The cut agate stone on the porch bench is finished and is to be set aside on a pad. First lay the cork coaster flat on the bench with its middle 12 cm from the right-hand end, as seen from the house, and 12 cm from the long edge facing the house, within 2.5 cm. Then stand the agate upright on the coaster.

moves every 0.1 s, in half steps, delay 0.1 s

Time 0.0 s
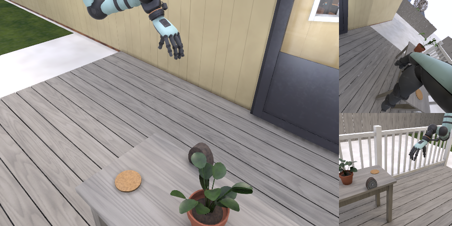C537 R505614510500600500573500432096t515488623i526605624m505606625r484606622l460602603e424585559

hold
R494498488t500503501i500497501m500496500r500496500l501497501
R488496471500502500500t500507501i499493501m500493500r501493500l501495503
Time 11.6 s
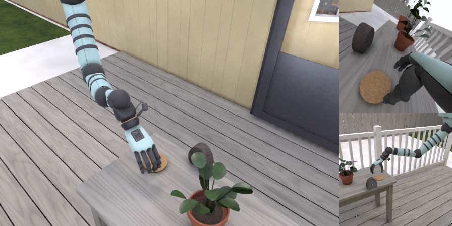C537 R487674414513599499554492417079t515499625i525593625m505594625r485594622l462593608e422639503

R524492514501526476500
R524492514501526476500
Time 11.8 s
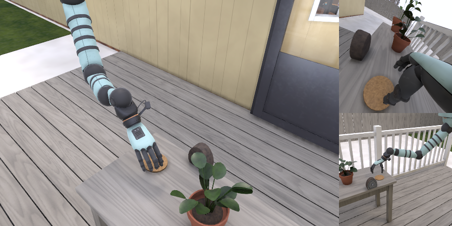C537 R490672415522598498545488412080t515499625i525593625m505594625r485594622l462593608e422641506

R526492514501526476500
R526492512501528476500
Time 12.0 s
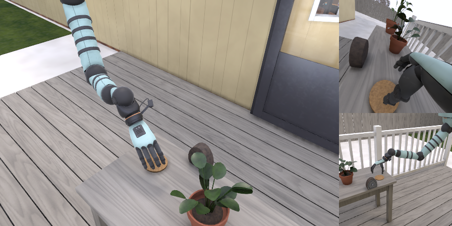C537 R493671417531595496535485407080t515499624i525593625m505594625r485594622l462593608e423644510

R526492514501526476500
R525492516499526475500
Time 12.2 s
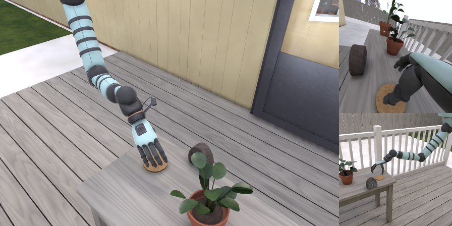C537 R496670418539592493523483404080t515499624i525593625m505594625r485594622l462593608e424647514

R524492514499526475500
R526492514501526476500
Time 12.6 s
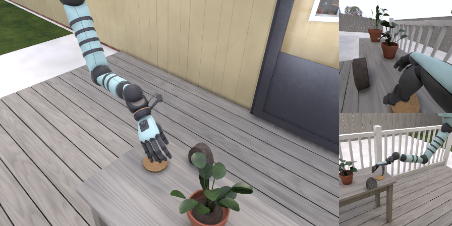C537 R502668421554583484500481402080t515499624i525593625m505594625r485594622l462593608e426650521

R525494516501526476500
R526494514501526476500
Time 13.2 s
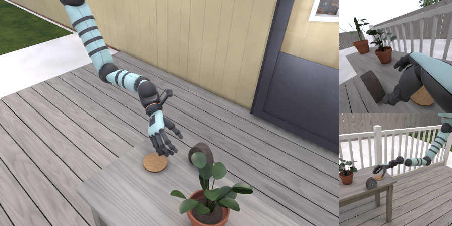C537 R511665425567566467466488407080t515499624i525593625m505594625r485594622l462593608e433651529

R526494514501526478500
R524494514501524478500
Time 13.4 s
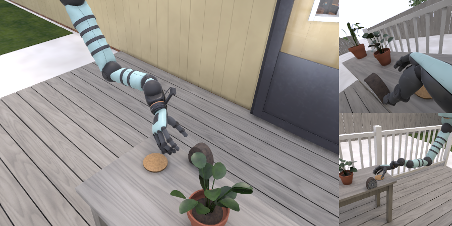C537 R514664426569560460456492411080t515499624i525593625m505594625r485594622l462593608e436650530

R522494511500520482500
R518496510501516486500
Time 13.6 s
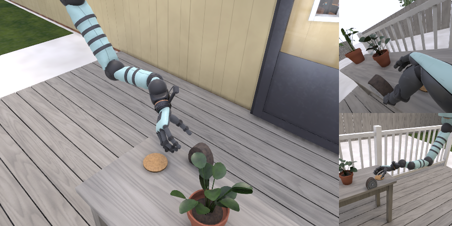C537 R517663428570555454448496415080t515499624i525593625m505594625r485594622l462593608e440649532

R513496507500512490500
R507498504499508494500
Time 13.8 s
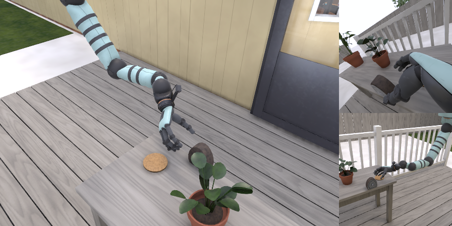C537 R519662428570551451443499418080t515499624i525593625m505594625r485594622l462593608e442647532

R504500501500504498500
hold
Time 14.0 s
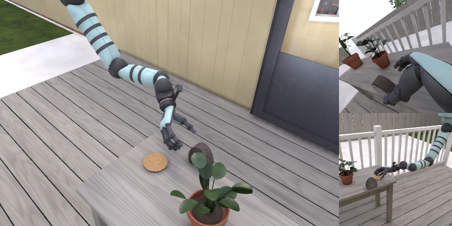C537 R519662429570550449441500419080t515499624i525593625m505594625r485594622l462593608e444647533

hold
hold
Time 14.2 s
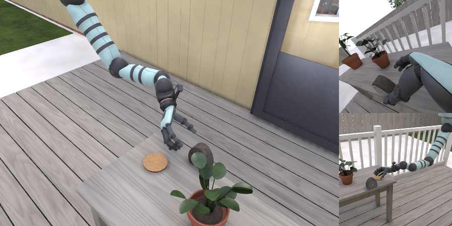C537 R519662429570550449441500419080t515499624i525593625m505594625r485594622l462593608e444646533

R510508490t500501500i500496500m500498500r500499500l500499501
R523516481500498500500t500505500i499493500m500495500r500495500l501496502
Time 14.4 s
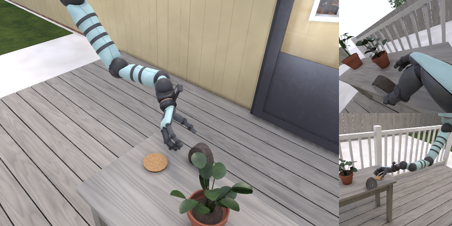C537 R519662428570550449441500419080t515499624i525593625m505594625r485594622l462593608e444646533

R537522471i499493500m500495500l501497501
R542528466500498500500t500504500m500495500r500495500l501497501
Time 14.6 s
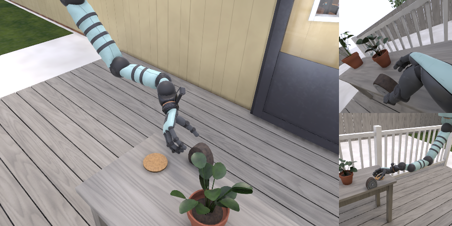C537 R523665426570550449441500419073t515502625i524588625m505591625r485592622l463591608e446644531

R542530468t500504500m500495500r500495500l501496501
R537526473t500504500
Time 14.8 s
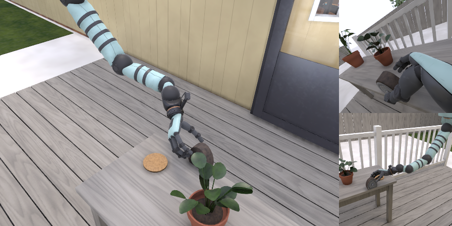C537 R528668422571550450442500419069t515504625i524586625m505589625r485589622l464587610e450639527

R527518481t500503500i500498500m500499500
R517512489t500512500i499493500m500497500
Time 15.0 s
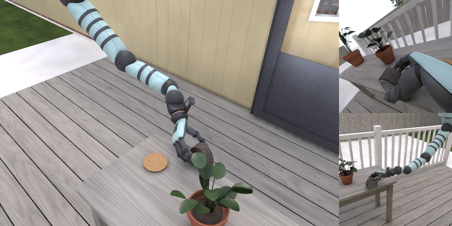C537 R532670419571550450442500419065t515506625i524586625m505586625r486586622l464583611e455633524

Rt499502500i500500501m500499500
R500502498
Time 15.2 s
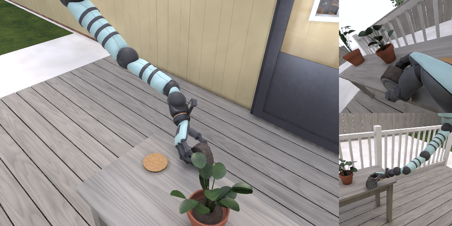C537 R533672418571550450442500419057t515512625i524582625m505585625r486586622l465582611e458628521

Rm500501500
hold
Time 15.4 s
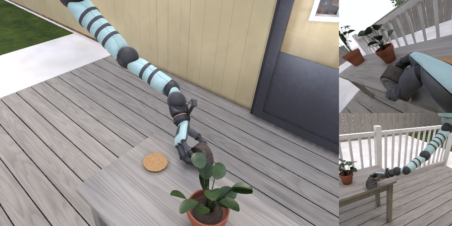C537 R533672418571550450442500419060t515510625i524585626m505585625r486586622l465582611e458627521

Rt500501500m500498500r500498500l499505498
Rt500505500i500496499m500494500r500495500l500501498
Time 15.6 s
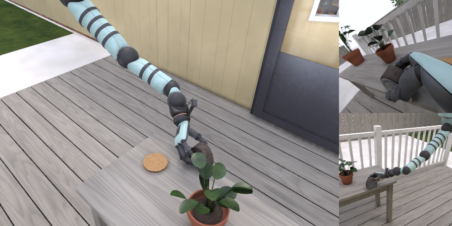C537 R533672418571550450442500419061t515509625i524585626m505585625r486586622l465582611e458627521

Rt500509500i499493499m500491500r501492500l500498498
Rt500511500i499490500m500490500r501490500l501493499
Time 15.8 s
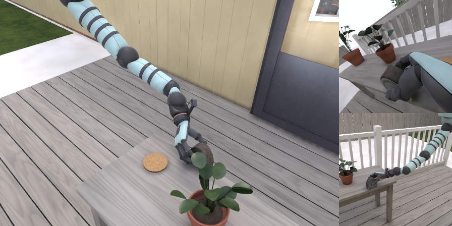C537 R533672418571550450442500419056t515512625i524583625m505581625r486583622l464583610e458627521

Rt500511500i499490500m500489500r501489500l502492499
Rt500510500i499489500m500489500r501489500l502491500
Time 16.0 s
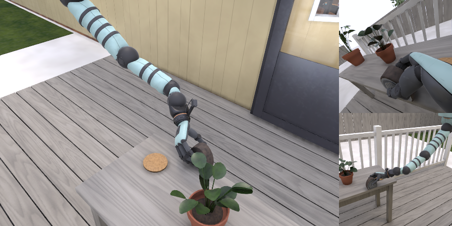C537 R533672418571550450442500419043t515518625i523577625m505575625r487576622l465578609e458627521

Rt500509500i499489500m500495500r500495500l502490500
Rt501506498i500497499m500499499r500497500l501494500
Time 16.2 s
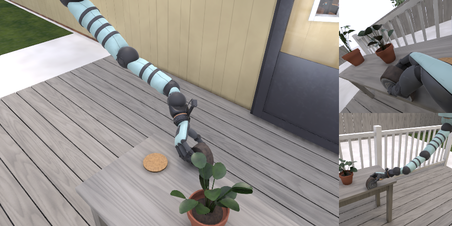C537 R533672418570550450442500419035t515521625i523572626m505571626r487570622l467573609e458627521

Rt502524492i499490497m500496497
Rt504538484i499482494m500491496
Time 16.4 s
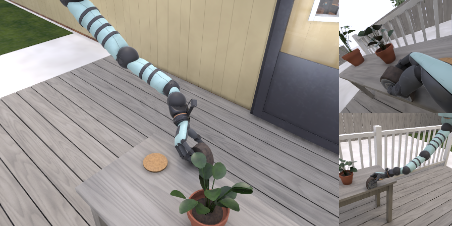C537 R533672418571550450442500419035t515522625i523572626m505571625r487569622l468568609e458627521

Rt505540483i498479494m500489496r501493498
Rt505540483i498476493m500486496
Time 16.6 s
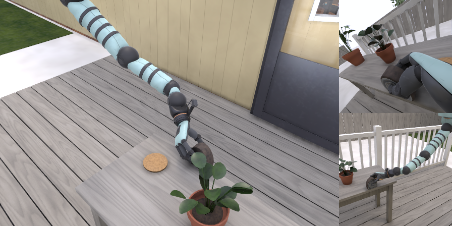C537 R533672418570550450442500419033t515524624i523572625m505572625r487570622l468568609e458627521

R500498500l500498500
R500490500
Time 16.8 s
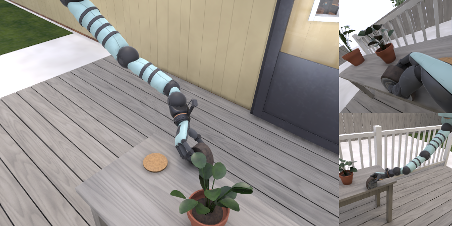C537 R533672418570550450442500419032t514525624i523572625m505571625r487570622l467568609e458627521

R500480500
R500466500
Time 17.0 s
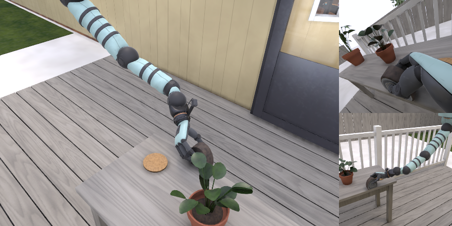C537 R533671418570550450442500419032t514524624i523572625m505571625r487570622l468568609e458627521

R502460498
R502470498
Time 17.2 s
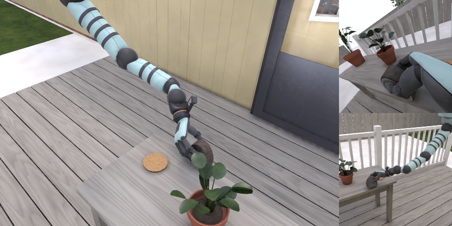C537 R533667419570550450442500419032t514524624i523572625m505571625r487570622l468568609e457629522

hold
hold
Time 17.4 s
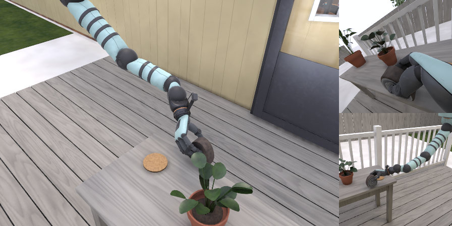C537 R533665418570550450442500419032t514524624i523572625m505571625r487570622l468567609e457630522

hold
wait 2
R503496497
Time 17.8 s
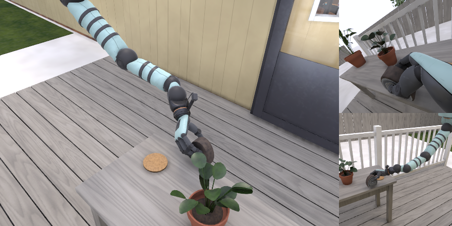C537 R533665418571550450442500419032t514524624i523572625m505571625r487570622l468567609e457630522

hold
R503494497t507540483l499498500
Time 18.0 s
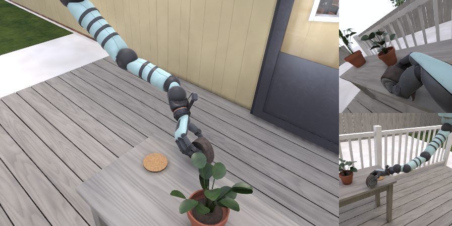C537 R533665418570550450442500419032t514524624i523572625m505571625r487570622l468567609e457629522

hold
hold
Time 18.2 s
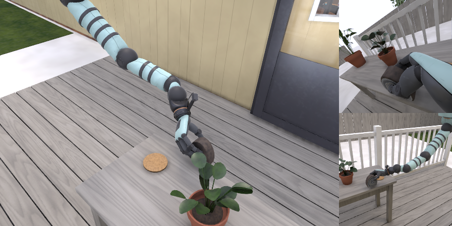C537 R533665418570550450442500419032t514524624i523572625m505571625r487570622l468567609e457629522

Rl499498500
R490498500500498500500
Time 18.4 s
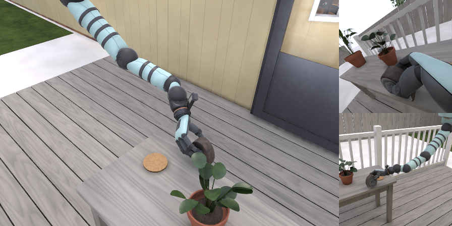C537 R533665418571550450442500419032t515524624i523572625m505571625r487569622l468567609e457629522

R471498500500496500500l499498500
R449500501500494500500l499498500
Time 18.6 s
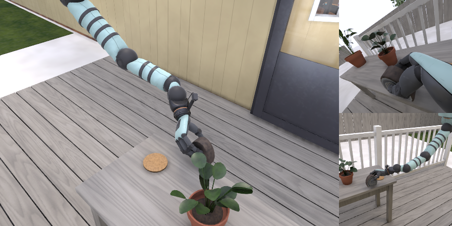C537 R533665418571550450442500418032t515524624i523572625m505571625r487569622l468566609e456631522

R434498502500490500500l499498500
R424496501500488500500l499498500
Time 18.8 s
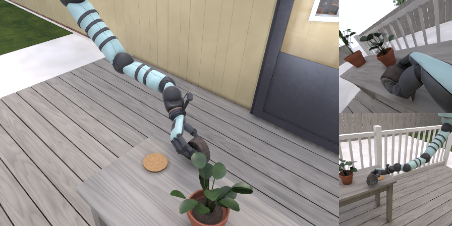C537 R527665418572550452444500417032t515524624i523572625m505571625r487569622l468566609e450637524

R416496501498488500500l499499500
R411496503498488498500l499499500
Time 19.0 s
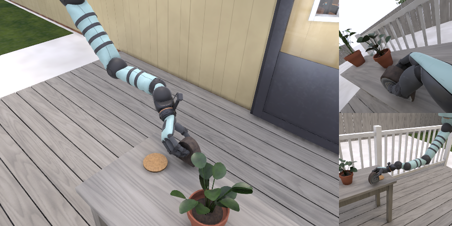C537 R519665419574551455448501415032t515524624i523572625m505571625r487569622l468566610e442645526

R409496504500486498500l499500500
R416496501500488500500l499499500
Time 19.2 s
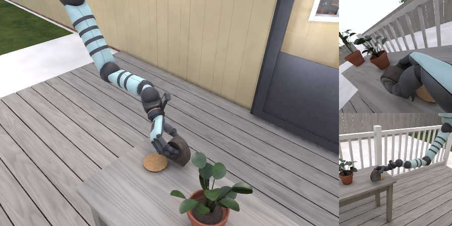C537 R509665420576550458452500412032t515524624i523572625m505571625r487569622l468566610e432651528

R426498500498490500500l499499500
R447506500498492498500l499499500
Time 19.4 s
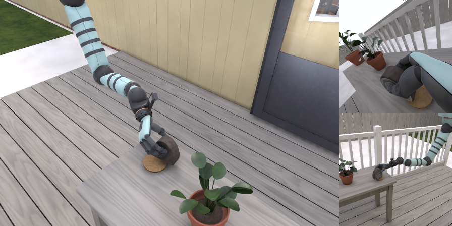C537 R499665420578551462456501410032t515524624i523572625m505571625r487569622l468566610e424656531

R469518501500494500500l499499500
R488520499t505540483l499499500
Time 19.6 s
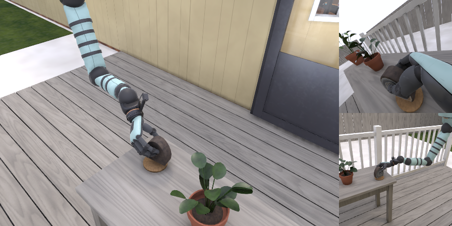C537 R493666420579550465459500409032t515524624i523572625m505571625r487569622l468566610e419658532

R498514498l499499500
R500506498l498499500
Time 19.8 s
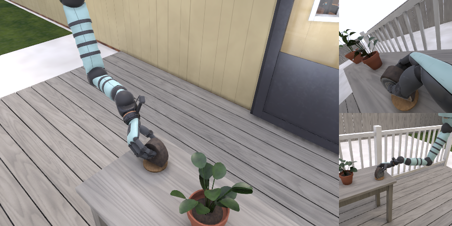C537 R491669421579550466460500408032t515524624i523572625m505571625r487569622l468566610e417659533

Rl498499499
Rl498499499
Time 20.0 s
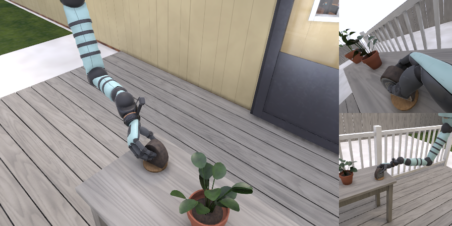C537 R491670421579550466460500408032t515524624i523572625m505571625r487569622l468566610e417659533

Rl498498500
Rl498499500
R500502498t502522494i499488497m500493498r500496499l499500500
Rt499500500i500499500m500499500r500499500
Rt500499500i500501500m500501500r500501500
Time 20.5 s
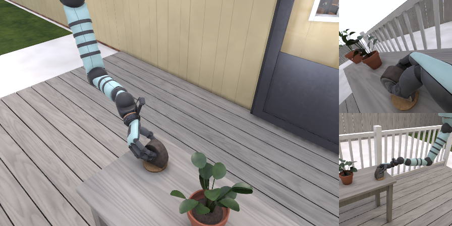C537 R491670421579550466460500408033t515524624i523572625m505571625r487569622l468566609e417659533

Rl500501500
Rt500501500i500501500m500502500r500502500l500502500
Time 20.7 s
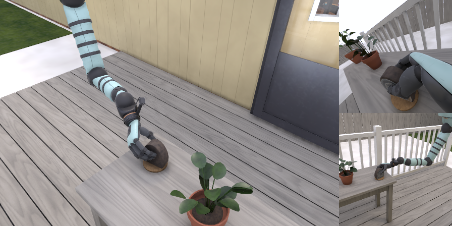C537 R491670420579550466460500408036t515521625i523572625m505571625r487569622l468567609e417659533

R500500500t500501500i500502500r500502500
Rt500497499i501505500m500505500r500505500l499505500
Rt500492499i501508500m500508500r499508500l498510500
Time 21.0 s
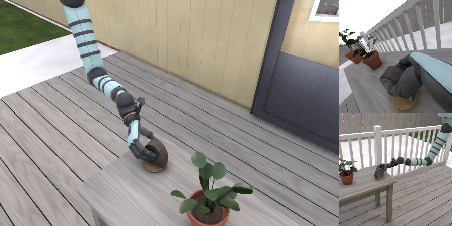C537 R491670420579550466460500408038t515520625i523574625m505573625r487571622l468568609e417659533

Rt500488499i501510500m500510500r499510500l497512500
Rt500489500i501511500m500511500r499511500l497513500
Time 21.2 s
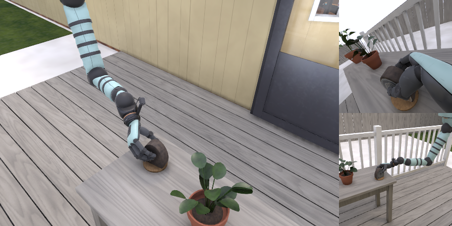C537 R491670420579550466460500408044t515518624i523578625m505577625r487575622l467572609e417659533

Rt500492501i501509500m500509500r499509500l498510500
Ri500505500m500505500
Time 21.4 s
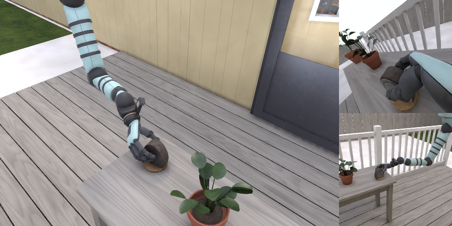C537 R491670420579550466460500408059t515510624i524584626m505583625r486582622l465581609e417659533

Ri500501500m500501500
Ri500498500l500501500
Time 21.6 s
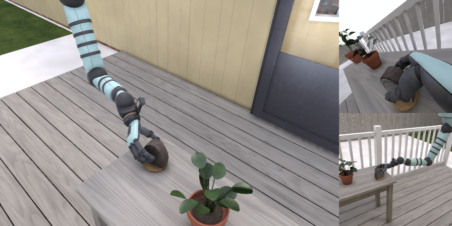C537 R491670420579550466460500408067t515506624i524589626m505588625r486586622l464587609e417659533

R495494503l500500501
R488484506
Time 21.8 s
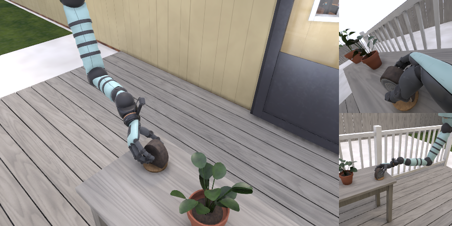C537 R491670420579550466460500408068t515506625i524589626m505588625r486587622l464587609e417659533

R479472510
R471460512
